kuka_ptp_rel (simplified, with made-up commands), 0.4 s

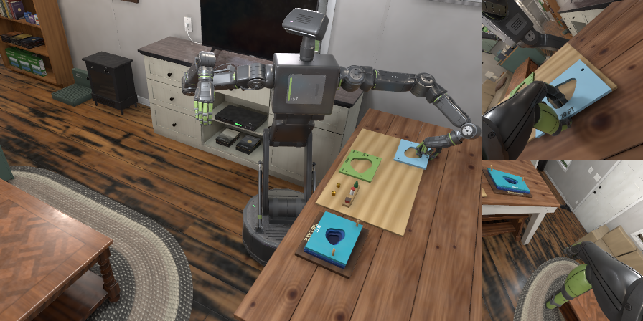R joints -33 72 77 130 89 -98 23, 299 -418 1089, 0 0 -100, 100 0 0, 96, tips 15 -12 123, 21 106 124, 4 106 125, -13 107 122, -28 104 102. L joints 48 89 -70 65 123 -106 -147, 228 574 861, -5 -9 -99, 50 86 -10, 26, tips 15 -27 124, 24 -69 126, 6 -69 125, -10 -40 64, -21 -39 57. Torso joints 398. Base. Camera 1640 -300 1829, -81 1 -58, 0 100 2

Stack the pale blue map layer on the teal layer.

R: PTP_REL {A1 0.01, A2 -0.09, A3 0.02, A4 -0.02, A5 0.00, A6 -0.02, A7 -0.10}
L: PTP_REL {A1 1.60, A2 1.79, A3 2.04, A4 1.80, A5 -0.31, A6 -2.94, A7 2.12}
L: GRIP(11.1)
L: SET_index({index_x -0.3, index_y 1.5, index_z -1.0})
L: SET_ring({ring_x 0.1, ring_y -0.3, ring_z -4.4})
L: SET_little({little_x -0.4, little_y -0.8, little_z -3.1})
